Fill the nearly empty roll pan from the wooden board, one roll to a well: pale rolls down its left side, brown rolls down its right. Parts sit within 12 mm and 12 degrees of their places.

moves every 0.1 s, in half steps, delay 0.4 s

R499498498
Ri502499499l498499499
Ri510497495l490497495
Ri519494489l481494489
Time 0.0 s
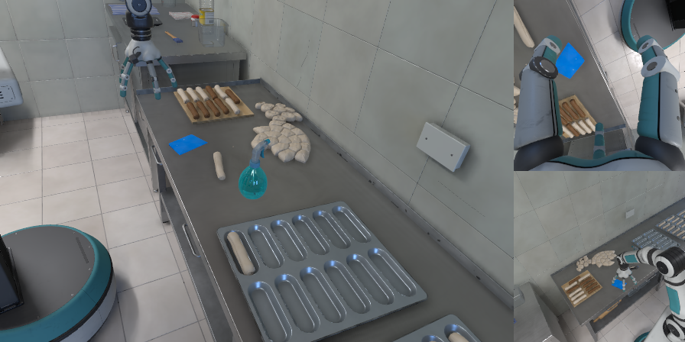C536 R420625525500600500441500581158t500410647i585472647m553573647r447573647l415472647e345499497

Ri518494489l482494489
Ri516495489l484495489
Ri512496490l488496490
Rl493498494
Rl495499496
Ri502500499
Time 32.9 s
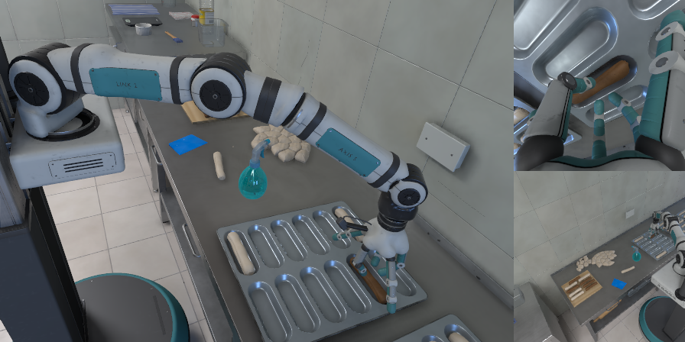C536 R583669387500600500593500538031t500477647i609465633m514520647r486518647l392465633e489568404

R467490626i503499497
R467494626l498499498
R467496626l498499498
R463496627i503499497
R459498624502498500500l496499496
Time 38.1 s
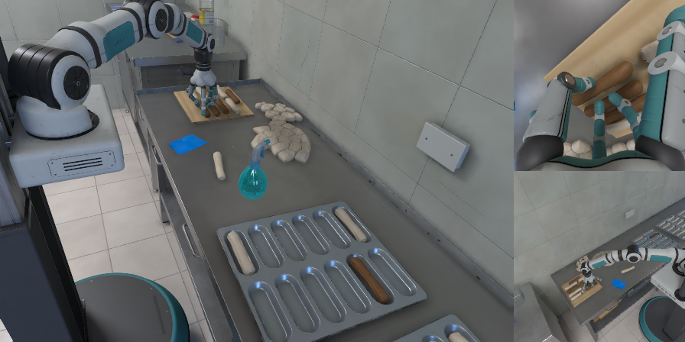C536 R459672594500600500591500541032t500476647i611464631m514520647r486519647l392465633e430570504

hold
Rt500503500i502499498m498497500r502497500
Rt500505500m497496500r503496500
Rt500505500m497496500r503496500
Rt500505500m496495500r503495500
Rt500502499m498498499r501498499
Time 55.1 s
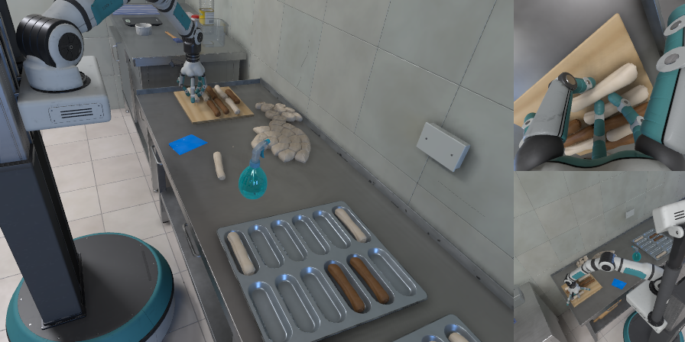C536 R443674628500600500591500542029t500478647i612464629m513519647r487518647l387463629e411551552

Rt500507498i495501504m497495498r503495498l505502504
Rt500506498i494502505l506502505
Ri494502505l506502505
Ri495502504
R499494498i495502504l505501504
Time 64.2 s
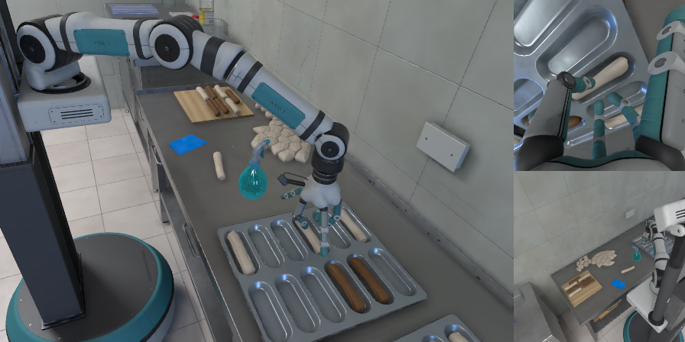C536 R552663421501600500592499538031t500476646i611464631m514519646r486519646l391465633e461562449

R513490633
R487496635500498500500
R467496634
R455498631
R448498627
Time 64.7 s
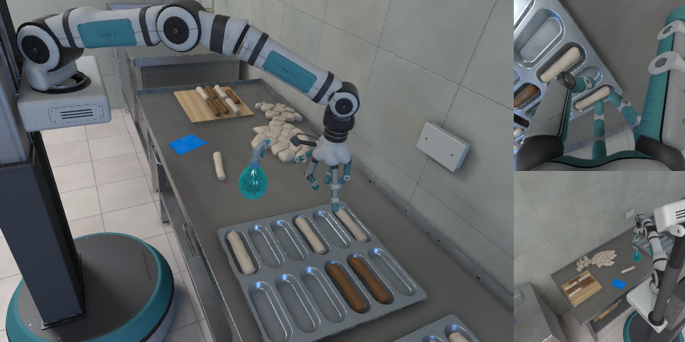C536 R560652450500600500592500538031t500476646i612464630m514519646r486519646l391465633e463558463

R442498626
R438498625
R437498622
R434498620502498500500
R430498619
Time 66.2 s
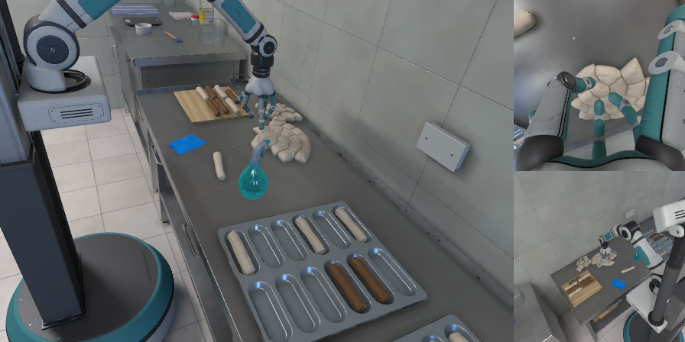C536 R509652547501600499591499540031t500476646i612464630m514519646r486519646l391465633e439526509

R415512605
R416518601
R419524595
R428528585
R444534569
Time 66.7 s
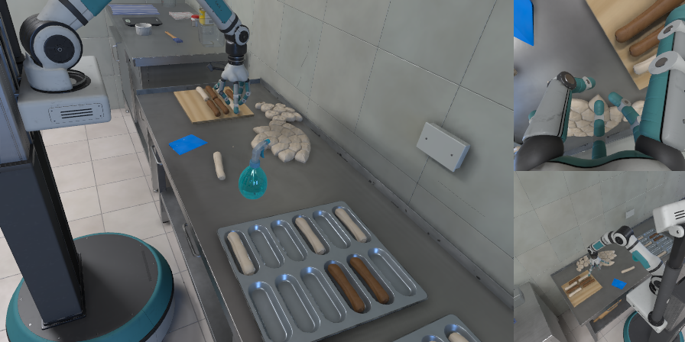C536 R488654573501600499591500541031t500476646i612464630m514519646r486519646l391465633e431525520

R459538548
R477538525
R492534508
R499520498
hold
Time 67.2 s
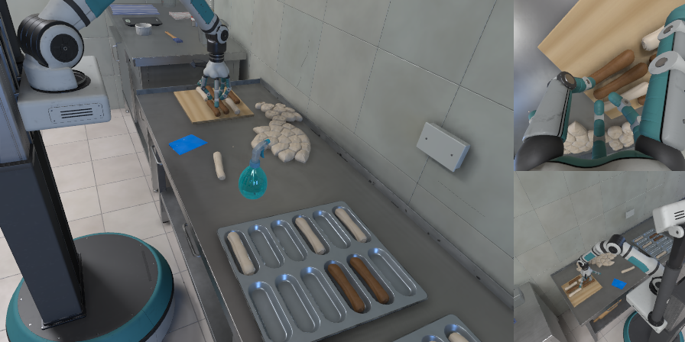C536 R469663597500600499591500541031t500476646i612464630m514519646r486519646l391465633e423534535

hold
hold
hold
hold
R501498496
R501498494
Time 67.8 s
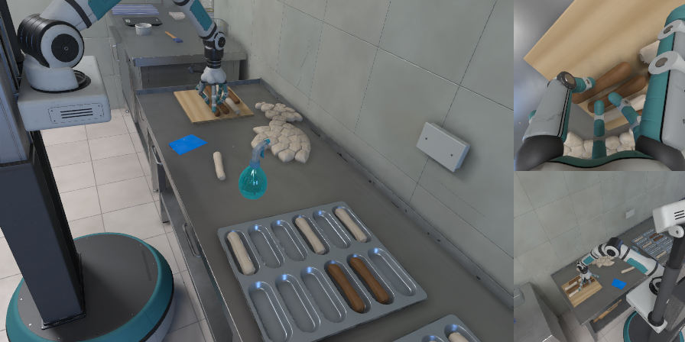C536 R468668599500600500591500541031t500476646i612464630m514519646r486519646l391465633e424537537

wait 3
R498512500
R500526500
R500528500
R500520498
R499510498
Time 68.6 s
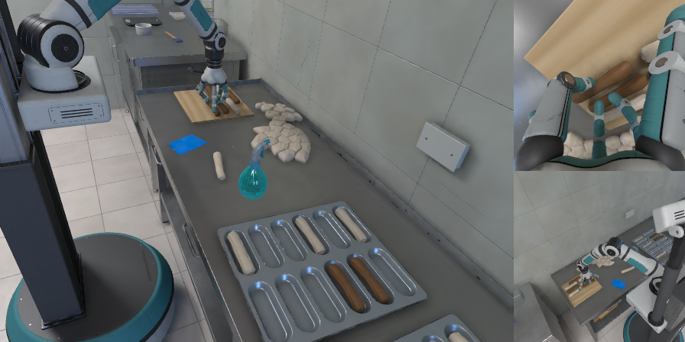C536 R468668598500600500591500541031t500476646i612464630m514519646r486519646l391465633e424537537

hold
hold
Rt500503500i501500499m498498500r502498500
Rt500505500m497497500r503497500
Rr503496500
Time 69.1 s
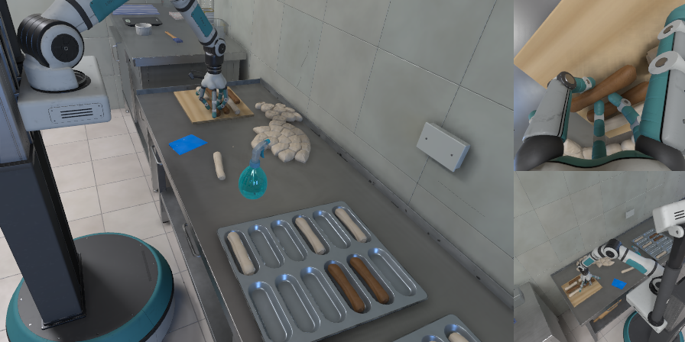C536 R469674598500600500591500541031t500476646i612464630m514518646r486519646l391465633e425541539

Rt500499500m499499500r503496500
Rt500502499m499499499r501499499
Rt500505498i499500500m498497498r502498498l498499498
Ri498501502l501500500
Ri497501503l502501501
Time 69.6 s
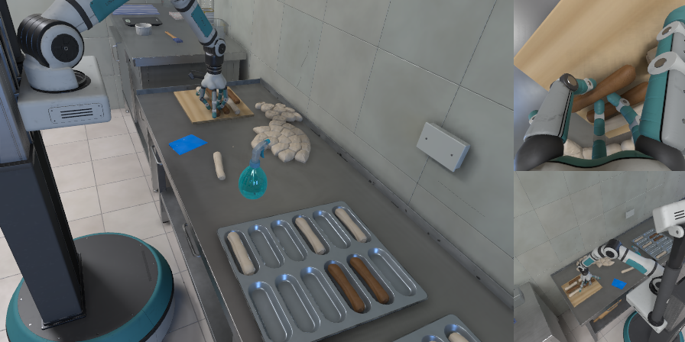C536 R469674598500600500591500541026t500479647i611464631m512517647r488517647l391465633e425541539

Ri498500501r501497499l502501501
Ri498500501
Rl498499498
R499488498i496502503
R499470496i495502504m499497499
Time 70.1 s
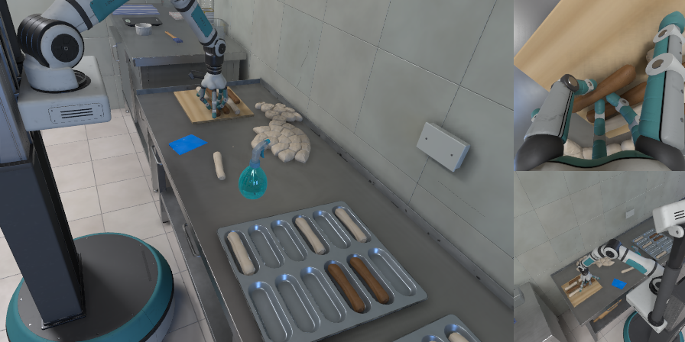C536 R469674598500600500591500541024t500480646i607465635m512516646r489517646l397466637e425541539

R500454484
R499450461
R498456432500502500500
R497466403
R496478382
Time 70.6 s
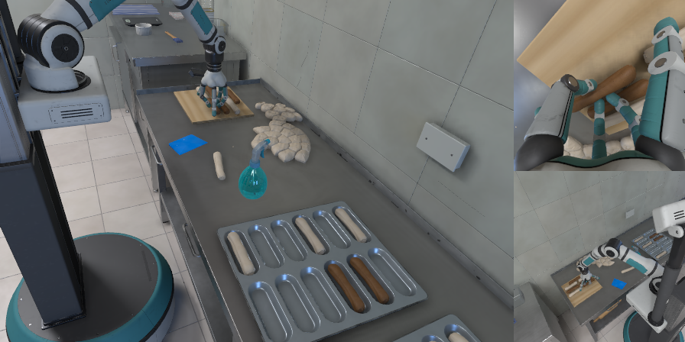C536 R469669597500600500591500541023t500481646i602467638m512516646r488516646l399467639e424537537

R497486371
R498490368
R498492368
R496494367
R496496367
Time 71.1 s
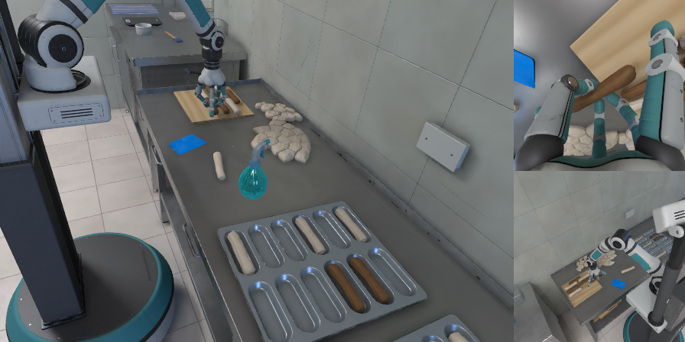C536 R468662572500600500591500540023t500481646i601467639m512516646r488516646l399467639e423521523

R498496368
R498496368
R498498368
R501498369498502500500
R506498368
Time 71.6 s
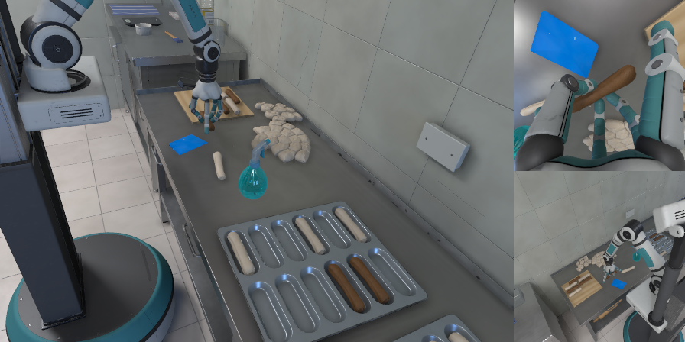C536 R467661537500600500591500540023t500481646i601467639m512516646r488516646l399467639e424511506

R510498369
R514498368
R518498368
R526498370
R532498372
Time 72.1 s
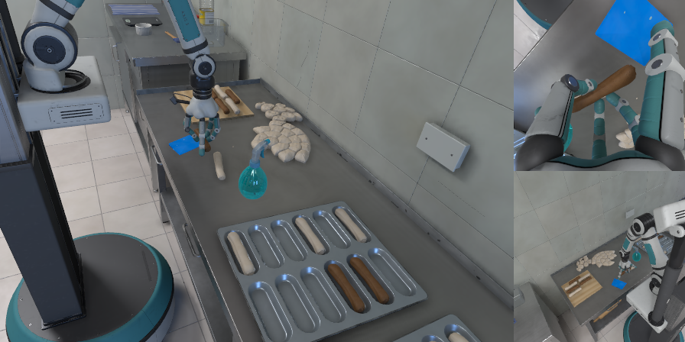C536 R468661502500600500592500540023t500481646i601467639m512516646r488516646l399467639e425506489

R538498371
R544498373
R549498376498502500500
R553498377
R555498378
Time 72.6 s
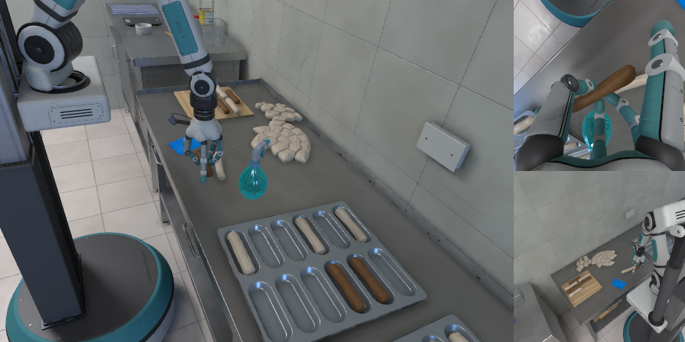C536 R475660468500600500592500540023t500481646i601467639m512516646r488516646l399467639e429507471

R554498379
R554498379
R554498379
R552498381
R552498381
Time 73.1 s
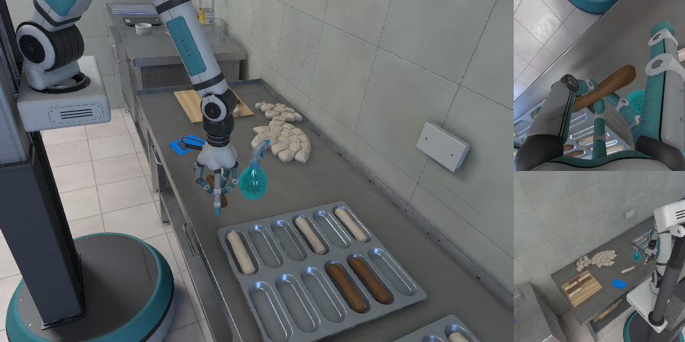C536 R489660435500600500592500539023t500481646i601467639m512516646r488516646l399467639e434514454

R552498381
R550498380
R550498380
R549498382499502498500
R546500388
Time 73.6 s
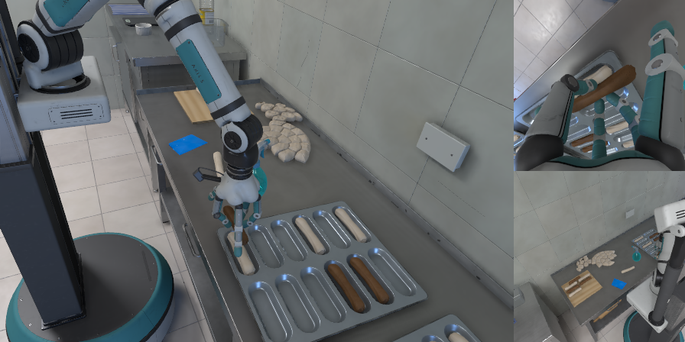C536 R502660406500600500592500539023t500481646i601467639m512516646r488516646l399467639e438524442

R541502399
R538506411
R533510424
R525516442
R512522466
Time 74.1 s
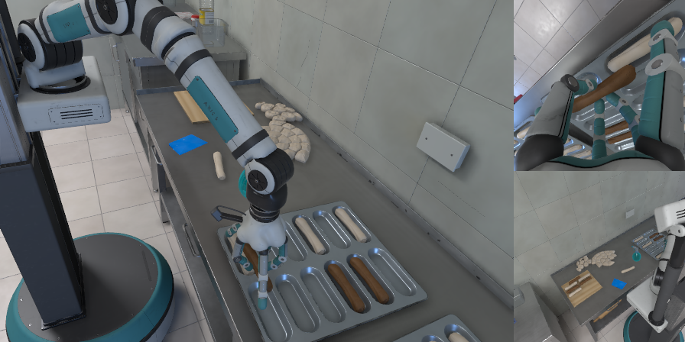C536 R515661375500600500592500538023t500481646i601467639m512516646r488516646l399467639e444543427

R505522489m498498499l496499497
R500512498
hold
hold
hold
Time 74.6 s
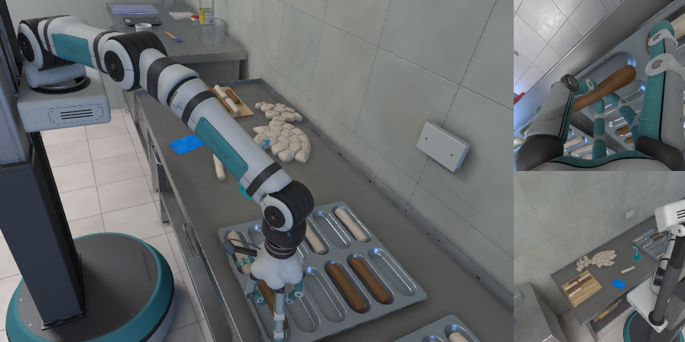C536 R521666360500600500592500538023t500481646i601467639m512516646r488516646l399467639e446567420

hold
hold
R497496505
hold
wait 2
R497518503
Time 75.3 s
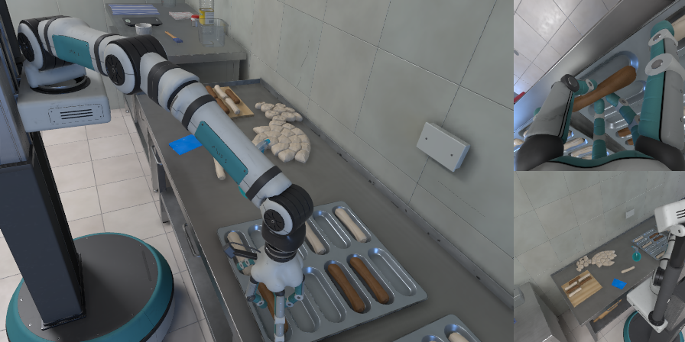C536 R522667359501600500592499538023t500481646i601467639m511516646r488516646l397467638e447569419

R497538503
R497538503
R498522501
R498510501
hold
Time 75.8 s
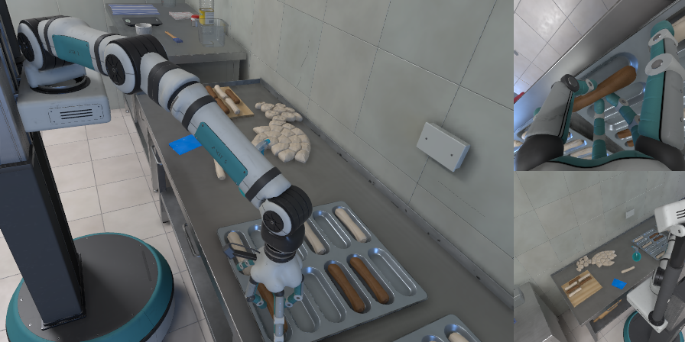C536 R521672360501600500592500538023t500481646i601467639m511516646r488516646l397467638e447571419

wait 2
Rt500502499m500499499r501498499l499500499
Rt500501500m500499500r500499500l499500500
Rt500499500m500501500r500501500
Rt500499500m501501500r499501500
Rt500499500m501501500r499501500
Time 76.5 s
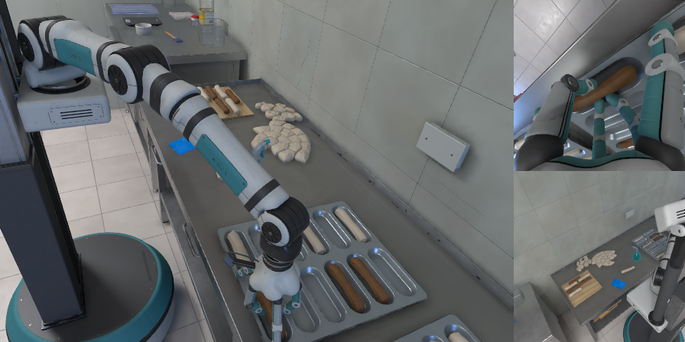C536 R522675360501600500592499538023t500481646i601467639m511516646r488516646l397467638e447573419

Rt500498500i504499497r499501500l497499497
Ri508497494r499501500l494498495
Ri510497492m501501500l492497494
Ri508497493l493498494
hold
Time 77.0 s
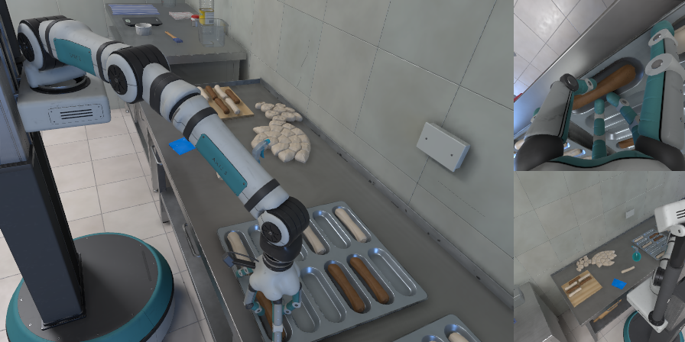C536 R522675360501600500592499538026t500479647i601467639m512517646r488517646l397467637e447573419

Ri504499496
R498488501t500498500m501502500r499502500l496499497
R498470501l496498496
R492452515
R481446536m501500501l498499498
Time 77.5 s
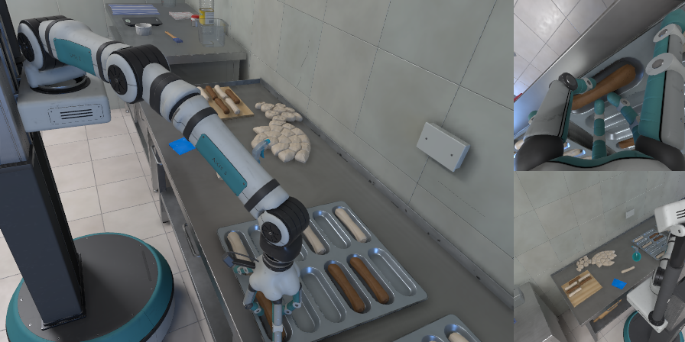C536 R522675360501600500592499538028t500478647i609465633m513518646r487518646l391465633e447573419

R469452558
R461466575
R457476584
R449482599
R442488611
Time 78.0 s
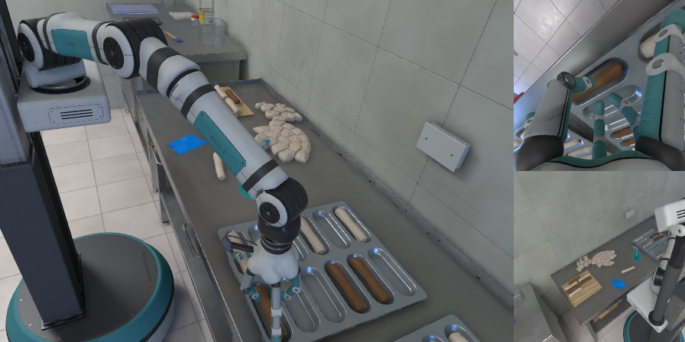C536 R518665367501600499592499538032t500476647i609465633m514519647r486519646l387463629e446555423

R439492621501498502500
R439496623
R439498623
R439500623
R439498621502498500500
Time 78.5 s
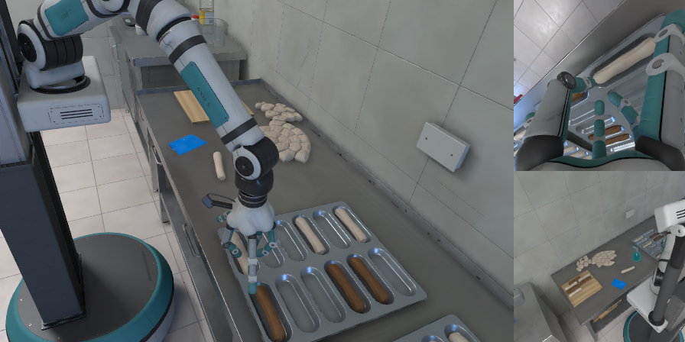C536 R507661391501600499592499538032t500476647i609465633m514519647r486519646l387463629e441534432

R439498621
R441498623
R441500623
R443500622
R443500622
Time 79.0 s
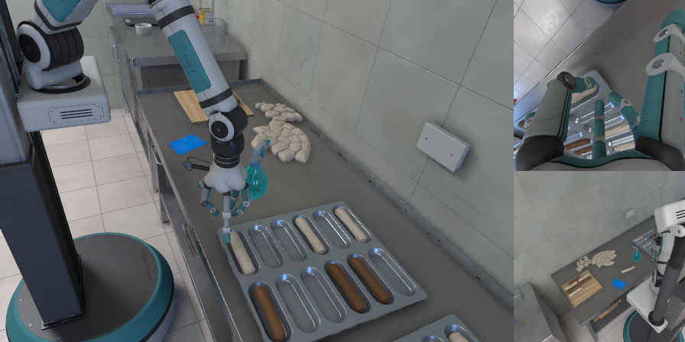C536 R491661423501600499592500540032t500476647i609465633m514519647r486519646l387463629e435518447

R447498623502498500500
R453498624
R458500628
R462500629
R466498630
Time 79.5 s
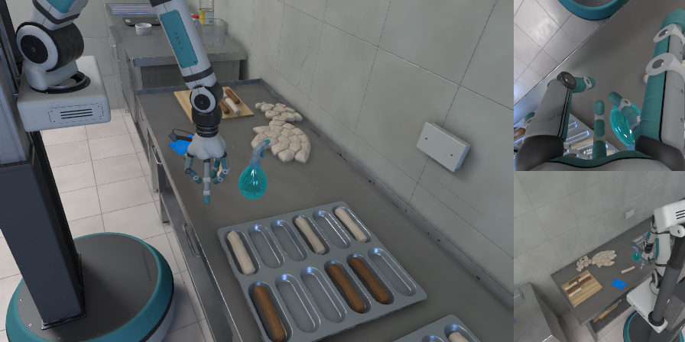C536 R475661460501600499592500540032t500476647i609465633m514519647r486519646l387463629e429508467

R472498631502498500500
R476500632
R478500633
R482498633
R485498634
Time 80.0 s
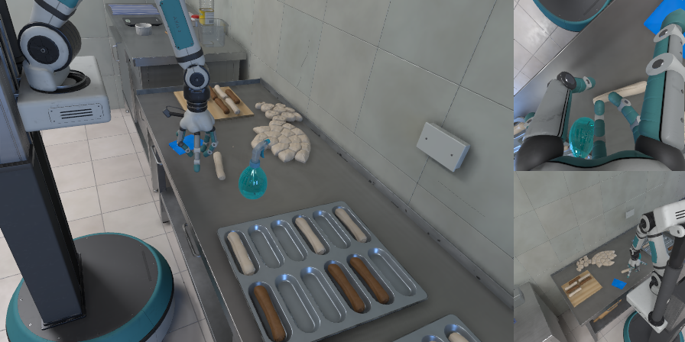C536 R466661490501600499591500540032t500476647i609465633m514519647r486519646l387463629e425505481

R485500634502498500500
R487500635
R490498633
R492498634
R492498634
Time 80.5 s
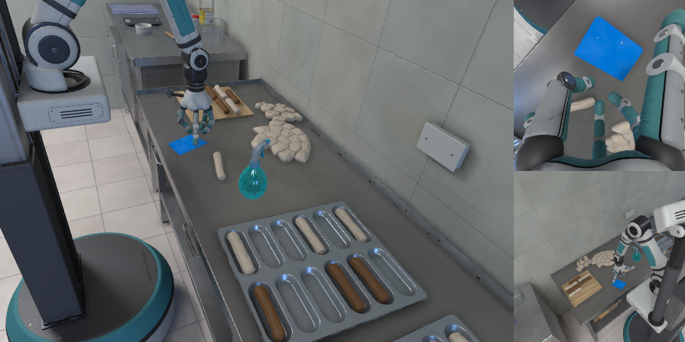C536 R460661526501600499591500541032t500476647i609465633m514519647r486519646l387463629e422507500

R492500634502498500500
R492500634
R490500633
R490498631
R490498631
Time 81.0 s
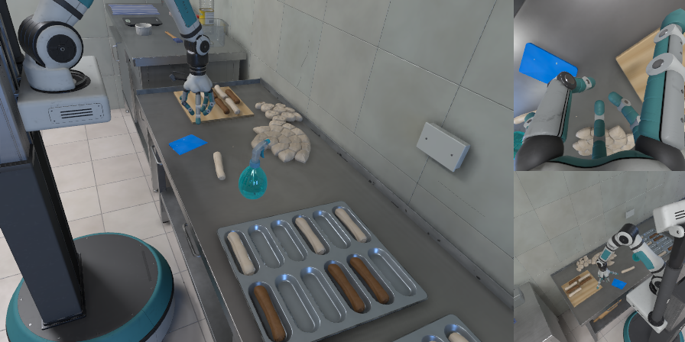C536 R458661562501600499591500542032t500476647i609465633m514519647r486519646l387463629e419514517

R490500631
R489502629502498500500
R490502623
R491504613
R493508595
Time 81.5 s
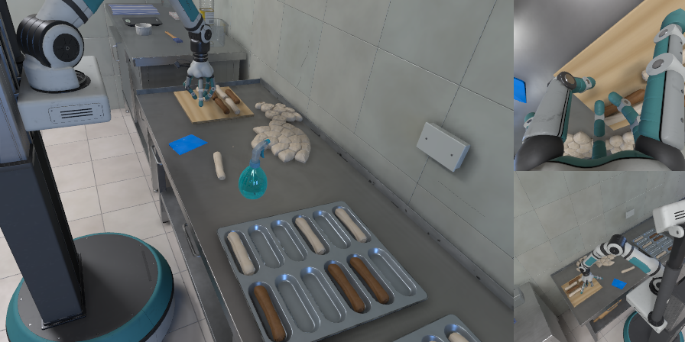C536 R455662598500600499591500542032t500476647i609465633m514519647r486519646l387463629e416527534

R494512577
R496520549
R497526522
R499516504
R500504498
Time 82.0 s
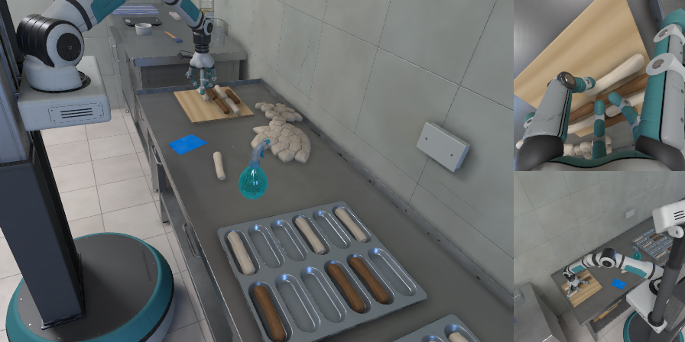C536 R453664628500600499590500543032t500476647i609465633m514519647r486519646l387463629e414547548

hold
hold
hold
hold
R499496496
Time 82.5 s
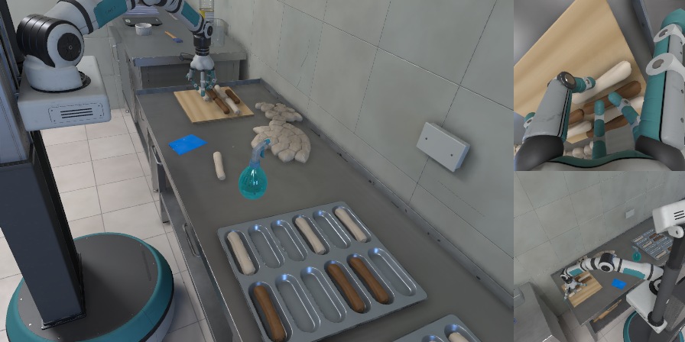C536 R453668633500600499590500543032t500476647i609465633m514519647r486519646l387463629e414557552

R499496494
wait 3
R500512498
R502526499
R500528498
R500520498
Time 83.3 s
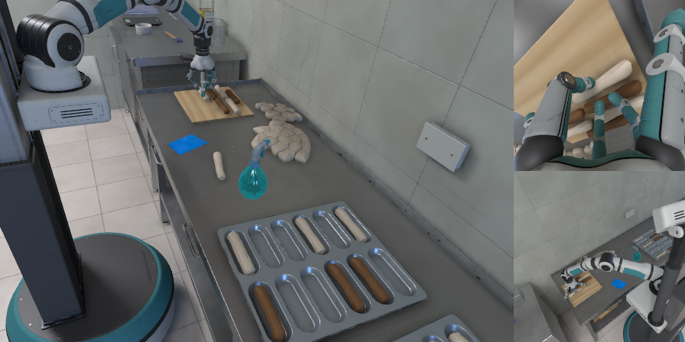C536 R453668633500600500590500543032t500476647i609465633m514519647r486519646l387463629e414556552

R499510498
hold
hold
Rr499501501
hold
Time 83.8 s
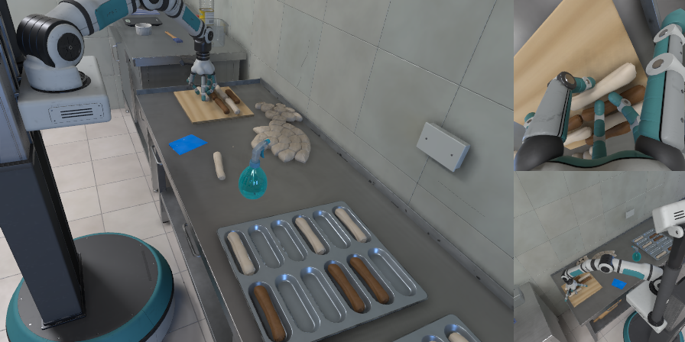C536 R453674633500600499590500543031t500476647i609465633m514519647r486519646l387463629e415561553

hold
Rt500503500m497497500r501498501
Rt500505500m496496500r503496500
Rt500505500m496495500
Rt500500499r504495500
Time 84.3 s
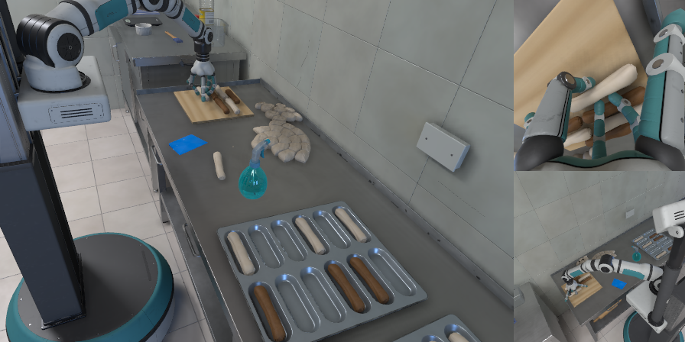C536 R453674633500600499590500543031t500476647i609465633m514519647r486519646l387463629e415561553

Rt500503498i503499497m498497498r502498498
Rt500505497i500500499m498496497r502497498l503501503
Rt500507498i499500501l505502505
Rt500506498i498500502l506502505
Ri499500501r501497499l505502504
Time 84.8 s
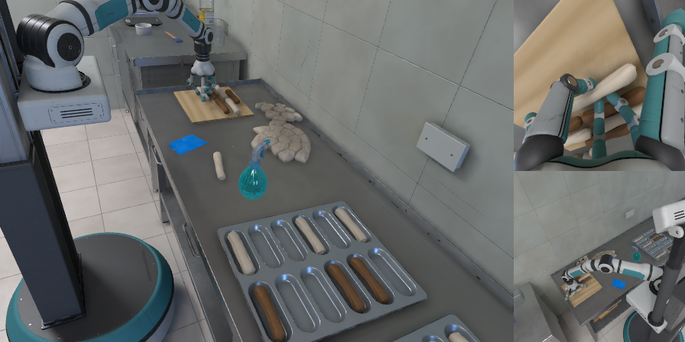C536 R453674633500600499590500543025t500478647i609465633m512516648r488516648l387463629e415561553

hold
Rl505502503
R499486496i499500501l505502504
R499468496l506502504
R500452484
R502446459
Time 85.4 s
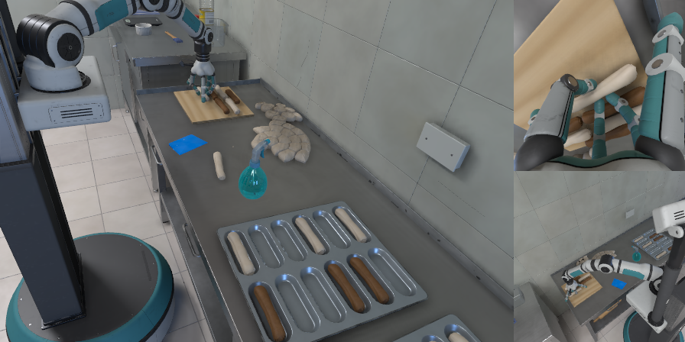C536 R453675633500600499590500543023t500480646i606465635m511516647r489516647l394466635e415561553

R506454427
R507466397
R508478376
R508486366
R509490362
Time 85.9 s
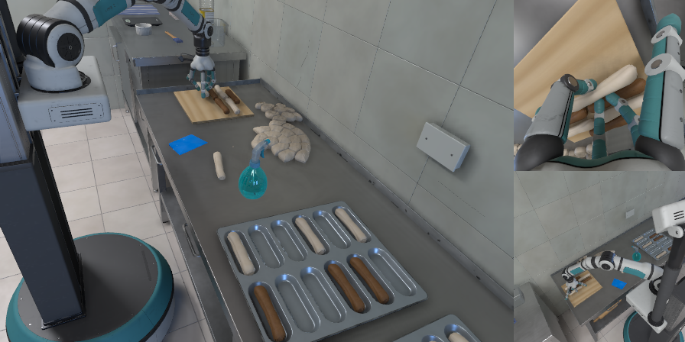C536 R453667629500600500590500543023t500480646i605465636m511516646r489516647l401468640e415551550

R509494362500502500500
R509494362
R509496362
R509496362
R509496364498502500500
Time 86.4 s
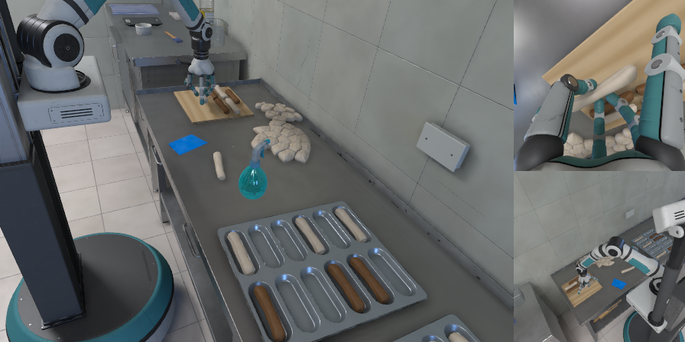C536 R456661598501600500590499543022t500480646i605465636m511516646r489516647l401468640e416527535

R509496364
R509498362
R509498362
R511498363
R513498363498502500500
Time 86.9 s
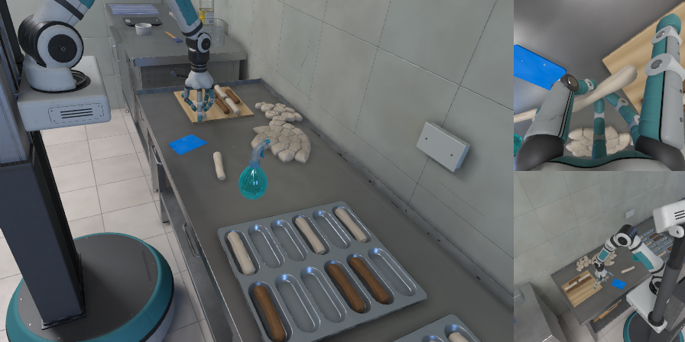C536 R459661558501600501591499542022t500480646i605465636m511515646r489515647l401468640e419512515

R515498364
R517498364
R521498363
R523498364
R527498365498502500500
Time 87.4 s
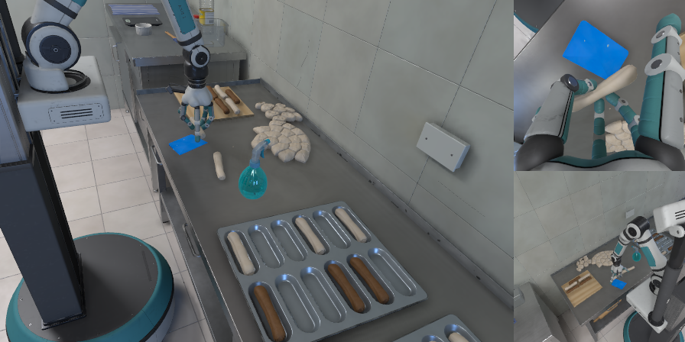C536 R462660521501600501591499541022t500480646i605465636m511515646r489515647l401468640e422506497

R531498366
R535498366m500496499r500496498
R539498367
R545498369
R550498370498502500500
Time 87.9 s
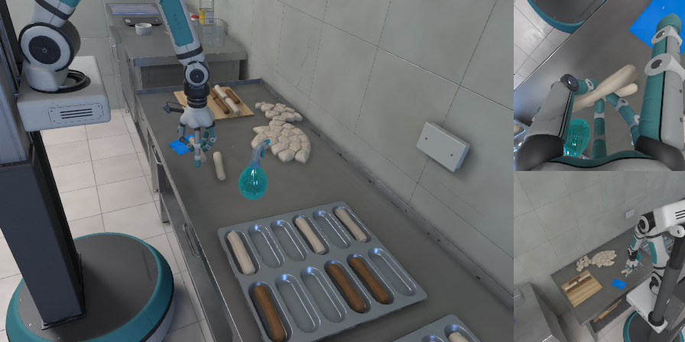C536 R467660486501600501592499540022t500480646i605465636m511515646r489515647l401468640e425505478

R556498372
R564498376
R571498379
R579498388498502500500
R589498398m499497499r501498499
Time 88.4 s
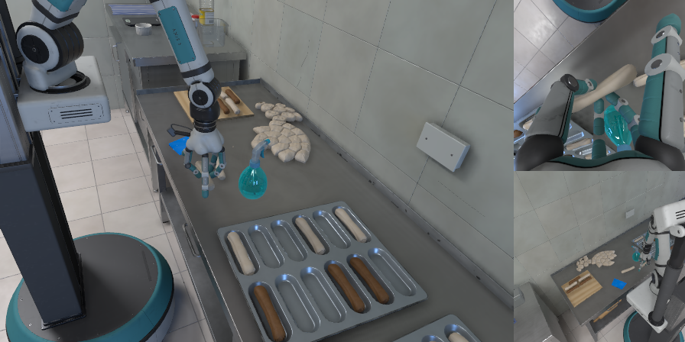C536 R477660455501600501592499540022t500480646i605465636m511515647r488515646l401468640e429508464

R603498418
R617498444
R622498466
R618502480498502500500
R605506485
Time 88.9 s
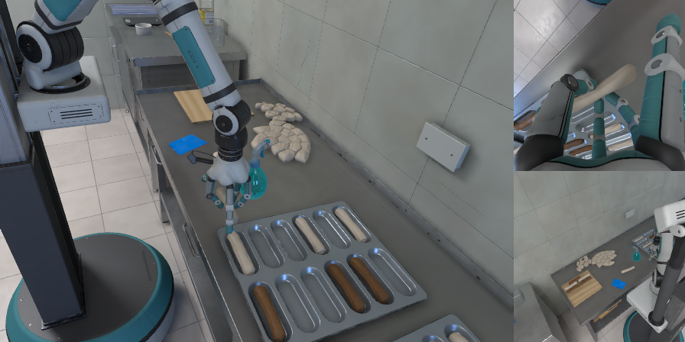C536 R500660422500600501592500539022t500480646i605465636m511515647r489515646l401468640e440522447

R585512488
R558520492
R530528495
R509522498
R500508500
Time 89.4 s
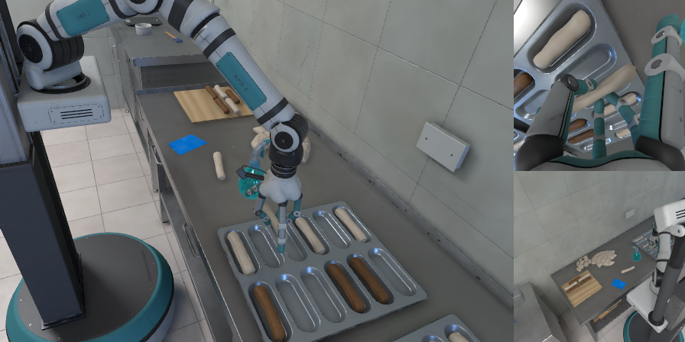C536 R530662414499600500593501538022t500480646i605465636m511515647r489515646l401468640e453543445

hold
R498498501
R498498501
hold
Rr500498500
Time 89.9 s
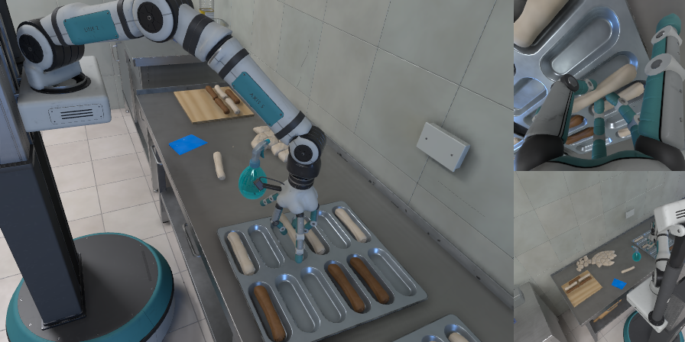C536 R536667413500600500593500538022t500480646i605465636m511515647r489515646l401468640e456550444

R495496503
hold
R497498503
hold
hold
R498518501
